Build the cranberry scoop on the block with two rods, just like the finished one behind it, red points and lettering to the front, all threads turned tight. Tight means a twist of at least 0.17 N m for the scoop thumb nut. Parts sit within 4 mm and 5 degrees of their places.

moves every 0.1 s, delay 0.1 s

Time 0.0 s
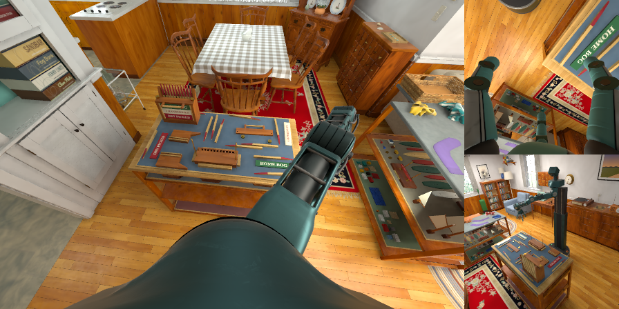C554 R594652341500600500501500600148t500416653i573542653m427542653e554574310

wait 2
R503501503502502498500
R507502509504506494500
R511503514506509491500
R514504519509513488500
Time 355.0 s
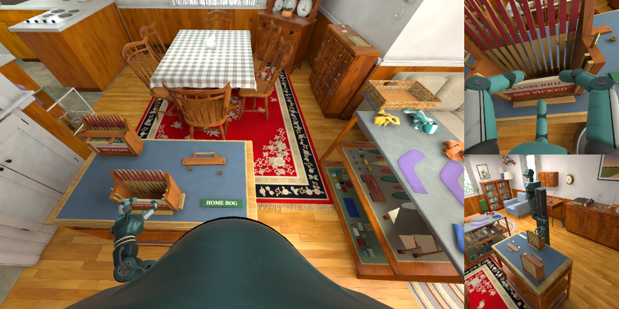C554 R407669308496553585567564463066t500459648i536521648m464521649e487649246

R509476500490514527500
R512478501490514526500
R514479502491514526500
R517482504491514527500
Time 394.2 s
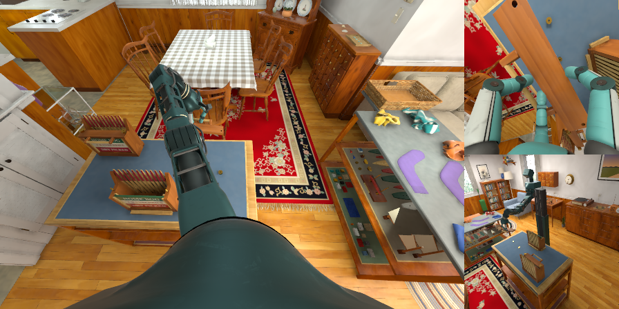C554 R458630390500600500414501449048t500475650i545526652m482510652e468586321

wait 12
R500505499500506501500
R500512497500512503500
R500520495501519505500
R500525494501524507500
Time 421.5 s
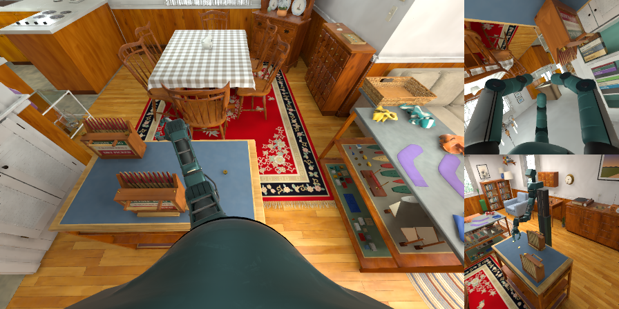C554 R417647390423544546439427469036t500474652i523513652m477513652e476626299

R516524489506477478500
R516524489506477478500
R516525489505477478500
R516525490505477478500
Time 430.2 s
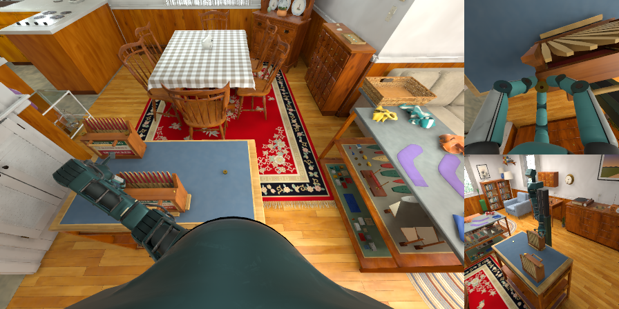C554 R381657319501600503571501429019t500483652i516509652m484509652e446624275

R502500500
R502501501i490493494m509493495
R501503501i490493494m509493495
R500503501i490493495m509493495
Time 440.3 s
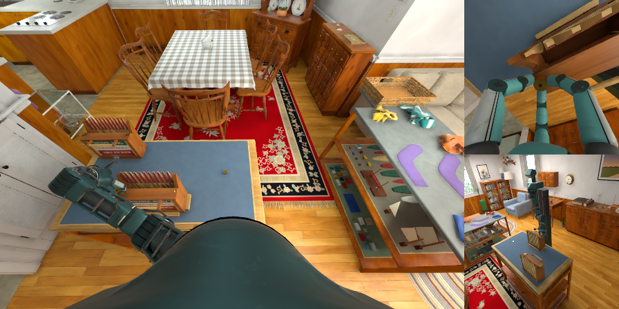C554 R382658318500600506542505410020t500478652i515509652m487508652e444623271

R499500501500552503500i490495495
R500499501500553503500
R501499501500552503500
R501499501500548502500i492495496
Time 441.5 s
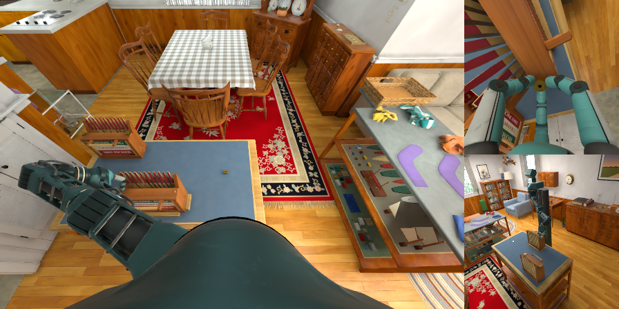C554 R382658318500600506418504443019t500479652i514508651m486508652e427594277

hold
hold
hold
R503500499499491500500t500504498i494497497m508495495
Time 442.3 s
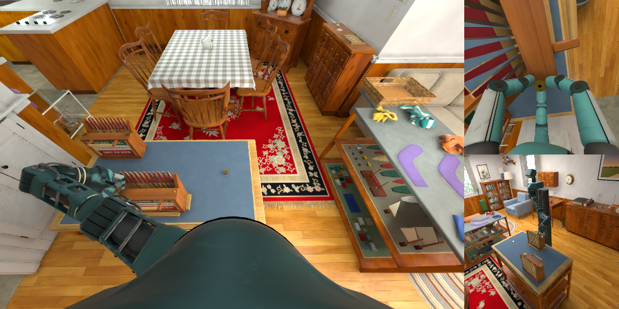C554 R382658318500600506440504420021t500478652i515509652m485509653e433608274

R501500500500448497500
R500501500500447497500m500500499
R500501500500447497500
R500500500500451498500t500501500i502501500m497502500
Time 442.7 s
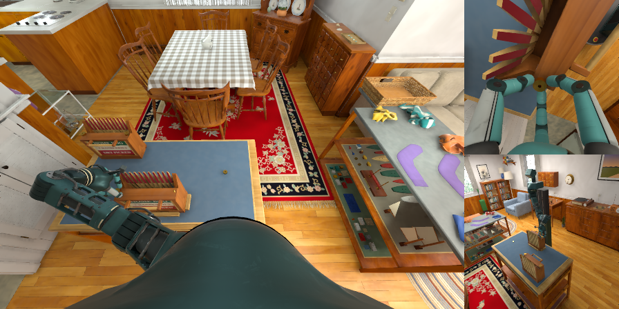C554 R381658318501600505513505401024t500476652i516509652m484509652e442621271

R501499500501457498500t500501501i501501501m502499501
R501499501501466499500t500503501m503498501
R500500501500477499500t500504501i501500501
R500501501499496500500t500505500m506497499
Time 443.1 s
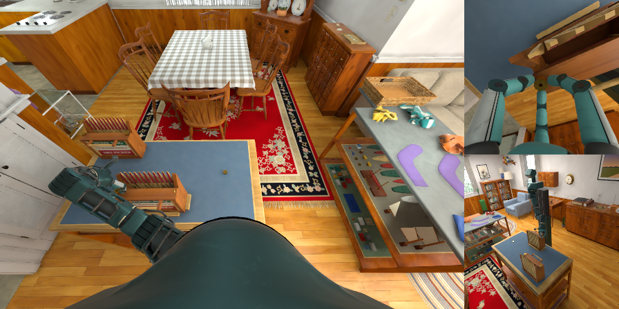C554 R381658318500600506565505424024t500478653i518510653m485509653e447626272

R500500500500514501500t500506500m501499499
R501500500500529501500t500503498i496498498m505497497
R501501500500539502500t500506497i491495496m509495495
R501501500500546503500t500508496i489494495m512493494
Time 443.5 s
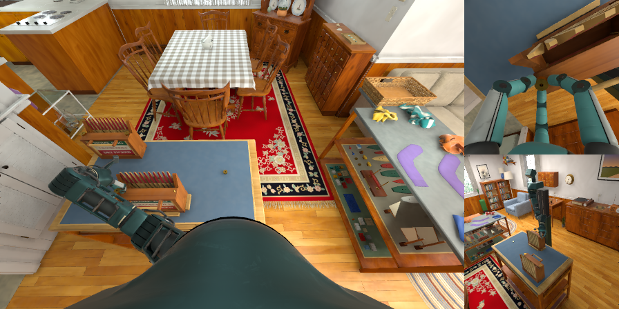C554 R381658318500600506543505410021t500480653i517510652m486508653e444623271

R502500500500551503500t500509496i489494495
R502500500500553503500t500508496i491495496m510494495
R502500499500553502500t500509496i491495496m511493494
R502499499499549502500
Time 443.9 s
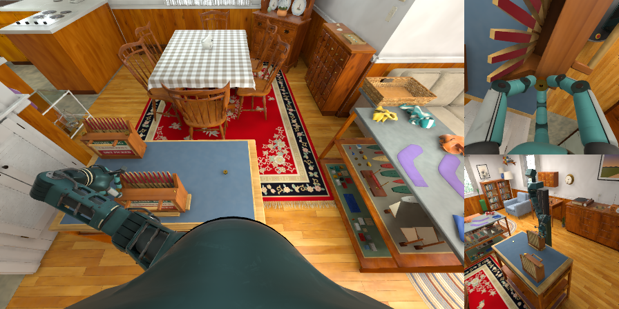C554 R381658318499600506470505405019t500481652i516509652m487508652e435612272

R502499498499543502500t500507497i493496497m509495496
R503499498500534501500t500502499i498499499m503498499
R503499498500523501500t500499500i501500500m499500500
R502500498499504500500t500498500i501501500
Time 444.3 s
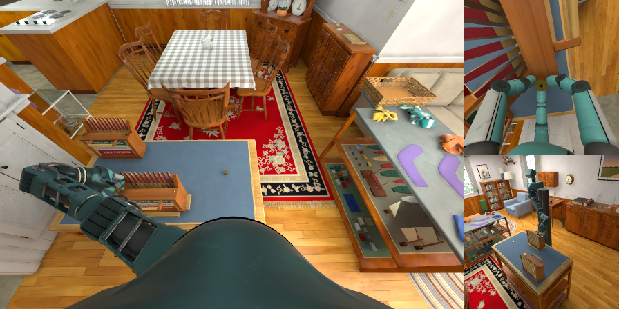C554 R381658318500600507423504437020t500480652i517510652m486508653e428598276

R502500498499486499500t500498500i502501500m499500499
R501500498499471498500t500498500i502501500m499500499
R500500498499462497500t500498500i502501500m499500499
R500500499500454497500t500499500
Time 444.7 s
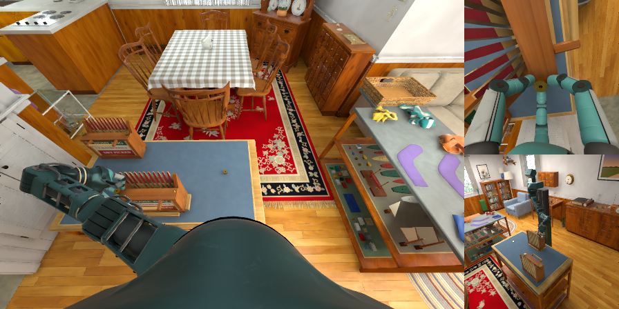C554 R381658318500600505441504419026t500478652i518511652m483510653e432608274

R501500500500449497500m498501500
R501500500500447497500m497502500
R501500501500448497500
R501500501501452498500
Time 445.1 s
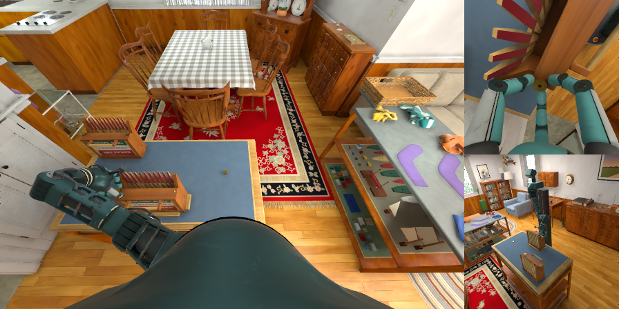C554 R381658318500600505513505401028t500477653i519511652m481511653e442622271

R500500500500457498500t500503500i498499501m503498500
R500500500500466498500t500505500i497498500m505497500
R500500500500477499500t500505500i496498500
R501500500500496500500t500501500i495497500m505497500
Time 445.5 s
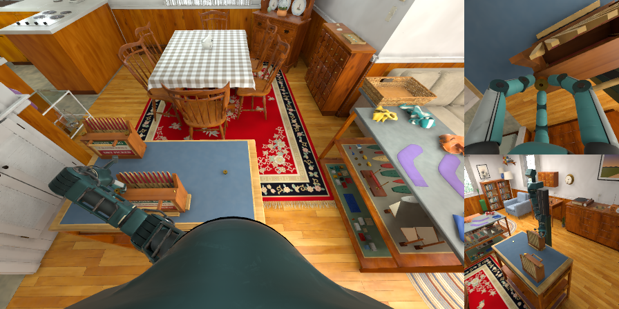C554 R381658318500600506565504424023t500480653i518510653m484509653e447626272

R501500500500514501500i499500500m505497500
R500500500500529501500t500504498i497498498m503498498
R500501500500539502500t500508497i494496496m506496496
R501501500500546503500t500509497i492495496m507496496
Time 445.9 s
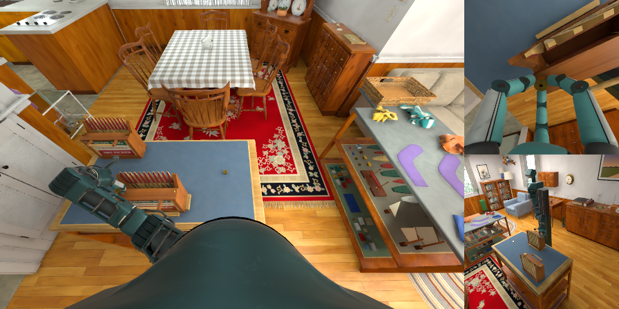C554 R381658318500600506543505410021t500479653i517510653m486508653e444623271

R501500500500550503500
R501500500500553503500m507495496
R501500499500553503500t500509496i492495496m509494495
R501500499500549502500t500510495i491494495m510494494
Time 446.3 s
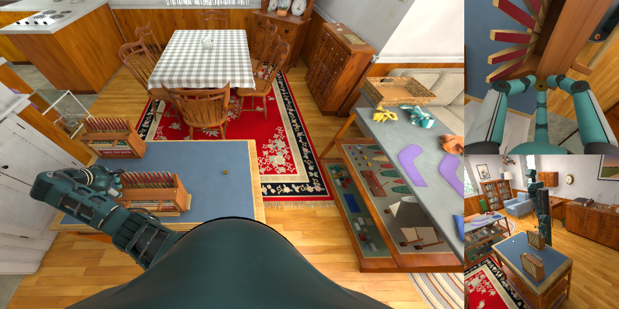C554 R381658318499600506470505405020t500480653i516509652m486508653e435612272

R502499499499543502500i490494495m510493494
R502499499499534502500t500510496m510493494
R502499498499524501500i491494495m510493494
R502499498500513501500i491494495m510493494
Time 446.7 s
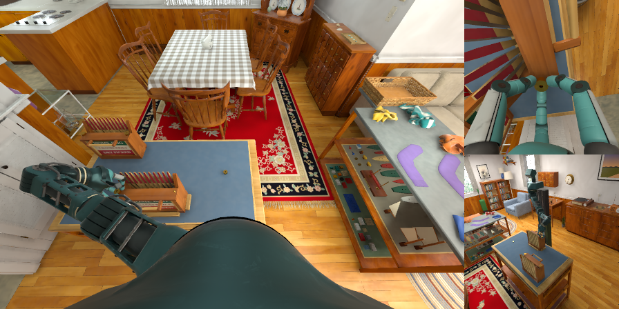C554 R382658318500600506422504437019t500481652i516509652m486508652e428597276

hold
R501499498499500500500
hold
hold
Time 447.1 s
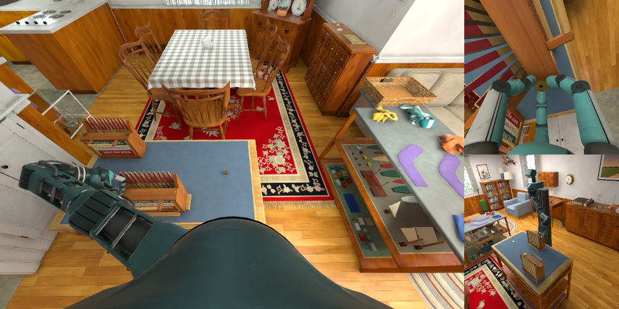C554 R382658318500600507418504443019t500481652i516509652m486508652e427594277

hold
Ri491493496m511492494
hold
Ri491493496m511492494
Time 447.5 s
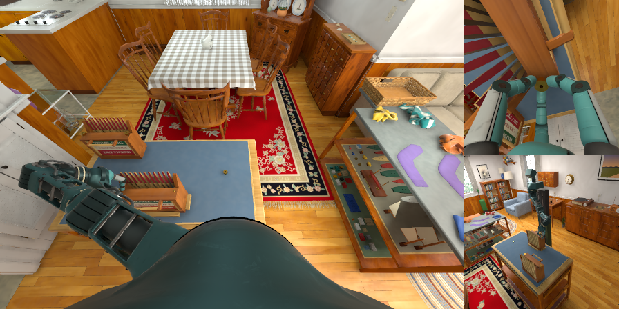C554 R382658318500600507418504443019t500481652i516509652m486508653e427594277

Ri491493495m511492494
Ri491493495m511492494
Ri491493495m511492494
Ri491493495m511492493
R501500498499498500500t500507498i494495497m508494496
R502500498499490500500t500502499i498499499m502498499
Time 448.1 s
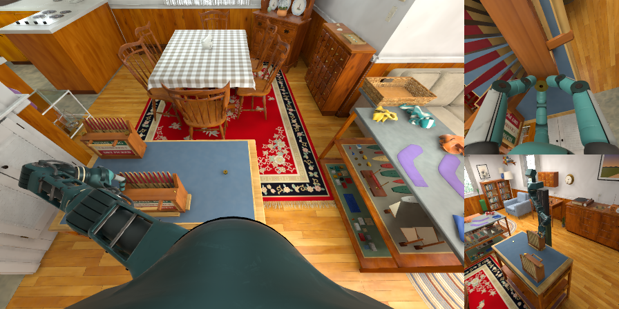C554 R382658318500600507418504443019t500481653i516509652m486508653e427594277

R502500497499480499500t500499500i501500500m499500500
R501500497500469499500t500498500i501501500m499501500
R500500498500460498500t500498500i502501500m500500499
R500500499500452497500t500498500i503502500m499501499
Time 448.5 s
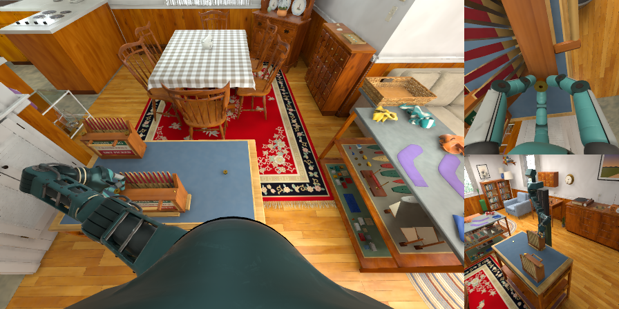C554 R382658318500600506442505419023t500479653i517510652m483510653e433609273

R500500500500448497500t500497499m498501499
R500500500500447497500m498501500
R501500500500448497500
R501500500500452497500t500501500m498501500
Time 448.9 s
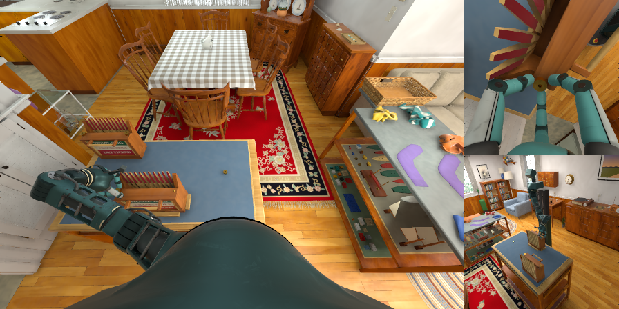C554 R381658318500600506515505401028t500476652i519511652m482510652e443622271

R501500500500458498500t500503500i498499500m503498500
R500500501500467499500t500504500i496498500m504497500
R500500501500479499500t500504500
R500500500500498500500t500504500i496498500m505497500
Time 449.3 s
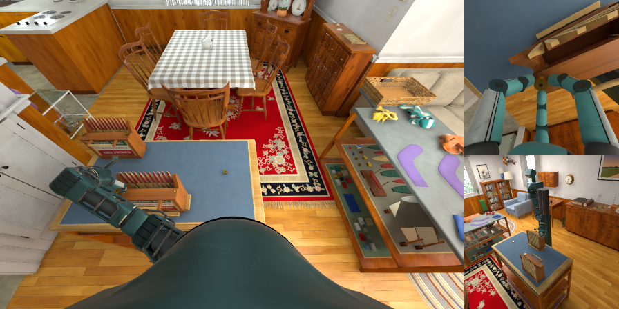C554 R381658318500600506566504425023t500479652i517510652m484509653e447626273

R500500500500516501500t500499500i499500500m505497500
R500500499500530502500t500502499i496498498m504498498
R501501500500539502500t500506497i492495496m508496495
R501501500500546502500t500510496i488493494m510494494
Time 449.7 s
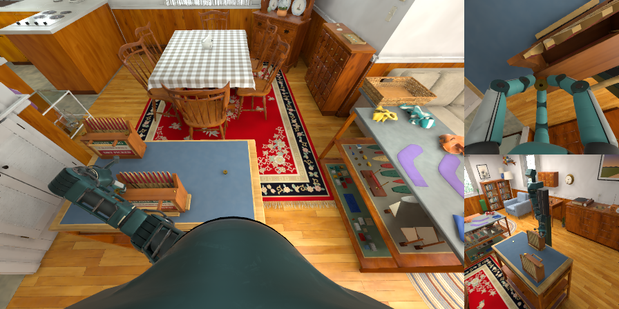C554 R381658318499600506542505409021t500479653i516509653m486508653e444623271

R501500500500551502500i490494495m510494494
R501500500500554503500
R501500500500553503500i491494495
R502499499500548503500i491494495
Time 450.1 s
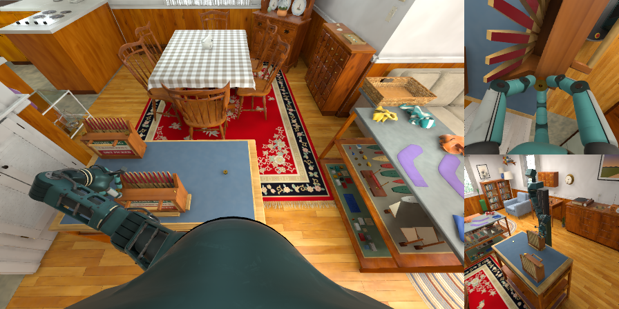C554 R381658318499600506468505406019t500480652i515509652m486508652e435611272

R502499499500542502500t500506498i494496497m507496497
R502499499499533501500t500502499i498499499m502499499
R502499498499521501500t500499500i501500500m500500499
R502500498499502500500t500498500i501501500m499500499
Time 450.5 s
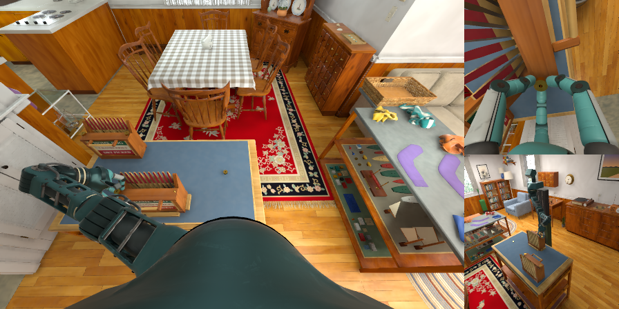C554 R382658318500600506422504438021t500479652i516509652m485509653e428597276

R501500499500484500500t500498500i502501500m500500499
R501500499500470499500t500497500i503502500m500500499
R501500499500461498500t500499500i502501500
R500500499500454497500t500501500
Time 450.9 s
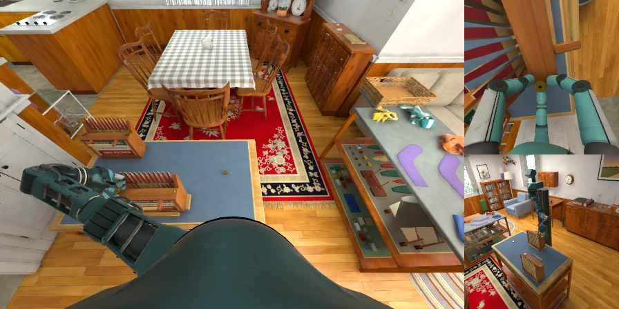C554 R382658318500600506443504418026t500476652i518510652m483510652e433609273

R500500500500449497500
R501500500500447497500t500501500i501501500m497502500
R501500500500448497500
R500500500501452497500
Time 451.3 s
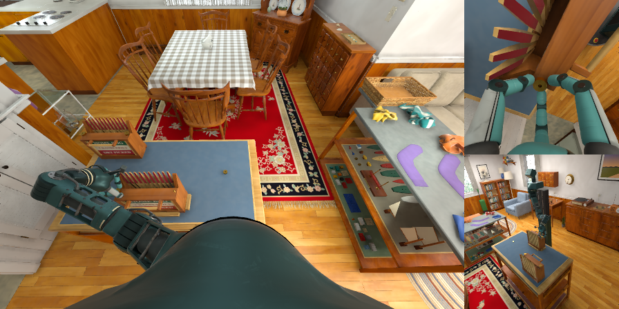C554 R382658318500600505514505401027t500477653i519511652m482510652e443622271

R500500501501458498500t500504500i498499501m503499501
R501500501500467498500t500501500i497498501
R501500500500479499500i496498500m504498500
R500500500500498500500i495497500m505497500
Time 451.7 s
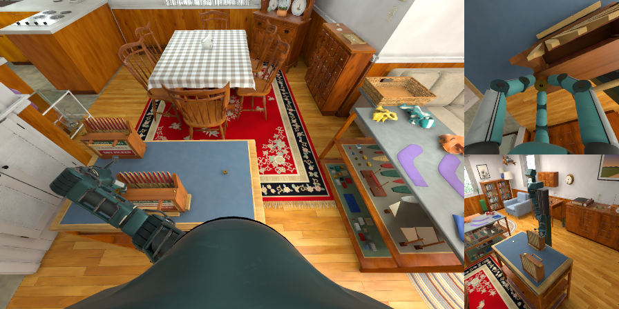C554 R382658318500600506565505425024t500478653i517510653m483510653e448626272

R500500500500516501500i499499500m505497500
R500500499500530502500t500501500m501499500
R500500499499539502500t500505498i495497497m505497497
R500500500499546502500t500508497i490494495m508495495
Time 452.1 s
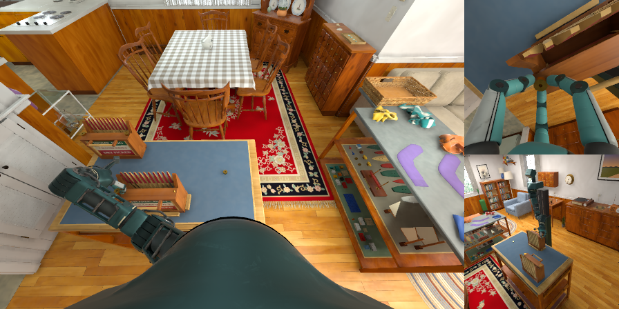C554 R382658318500600506542505409022t500477653i516510653m486508653e444624271

R500500501500551503500t500510496i489493494m510494494
R500499501501553503500t500510496
R500499500500552503500
R501499500500548503500i491495496
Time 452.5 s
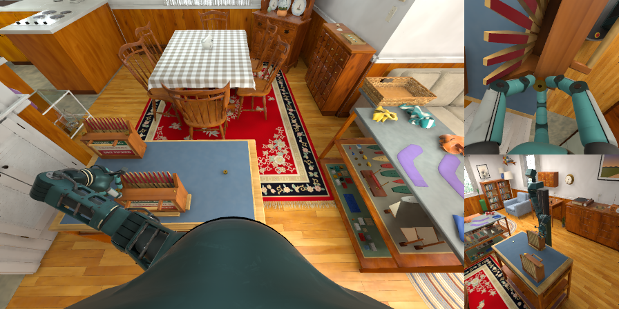C554 R382658318499600506468505405018t500479652i514508652m487508652e435612273

R502499500500542502500t500508497i494496497m507495496
R502499500500533501500t500509496i493495496m509494495
R502499500500523501500i492495496
R502499500500512501500t500509496i492495496m510493494
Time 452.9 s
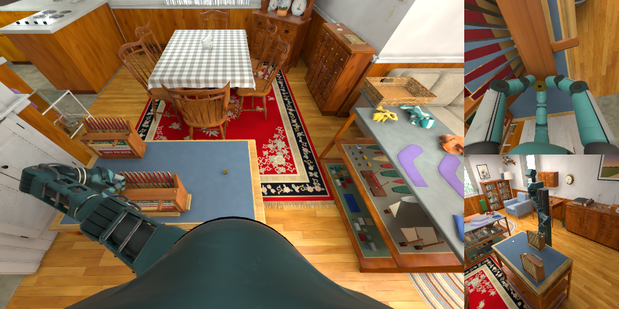C554 R382658318500600506422504438018t500479652i514508652m486508652e428597276

Ri492495496m510493494
hold
hold
hold
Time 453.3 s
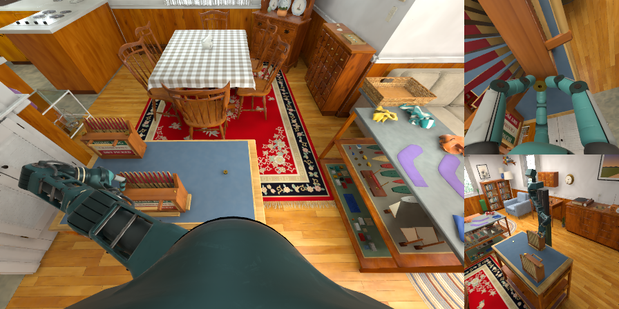C554 R382658318500600507418504443018t500480652i514508652m486508652e428595277

hold
hold
hold
R502499499499491500500t500506497i494496497m507495496
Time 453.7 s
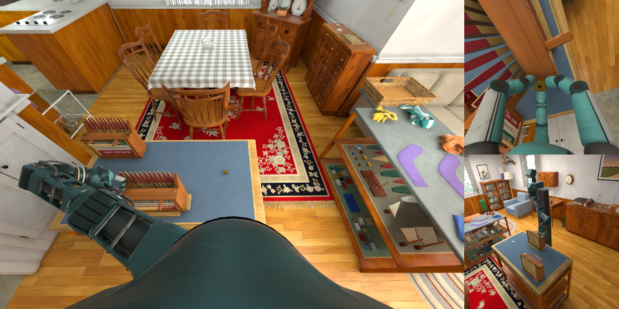C554 R382658318500600507418504443018t500480652i514508652m486508652e428595277

R502499499499481499500t500502499i498499499m502499499
R502499499500470498500t500499500i501500500m499500500
R502500499500461498500t500499500i501501500m499501500
R502500500500453498500t500498500i502501500m499501500
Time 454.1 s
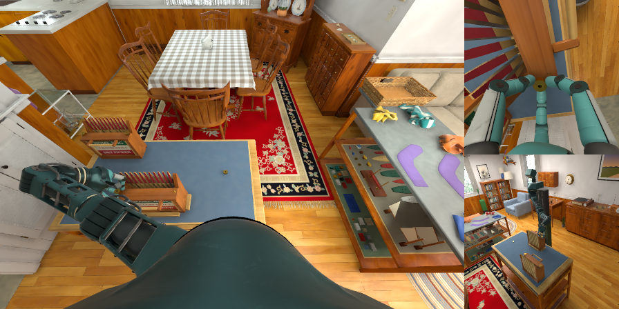C554 R382658318500600506440505420022t500478652i515509652m485509653e433608273

R501500500500448498500t500498500i502501500m498501500
R500500500500446497500t500498500m499501499
R500500500501447497500t500499500i502501500m498501499
R500500501501451498500t500501500i503502500m497502500
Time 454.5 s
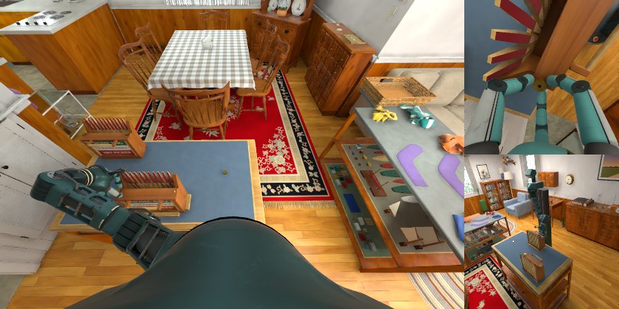C554 R381658318500600505513505401026t500476652i517510652m483510652e442622271

R501500500500457498500t500503500i498499500m503499500
R501500501500467498500t500505500i496498500
R501500500500477499500t500505500i496498500
R500500500500496500500t500505500i501500500m504497500
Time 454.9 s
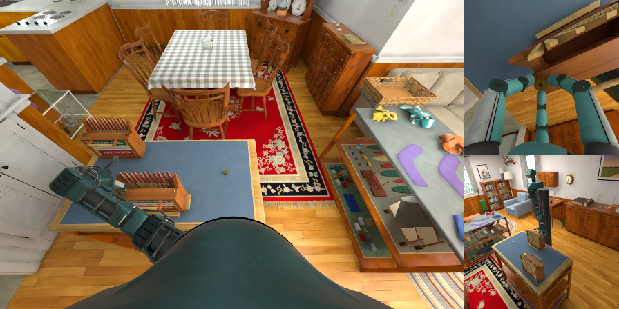C554 R381658318500600506565504424022t500479653i516509652m484509652e447626272

R500500500500514501500t500500499m504498500
R500501499500529501500t500502499i497498499m502499499
R500501499500538502500t500506497i492495497m506497496
R500500501500546503500
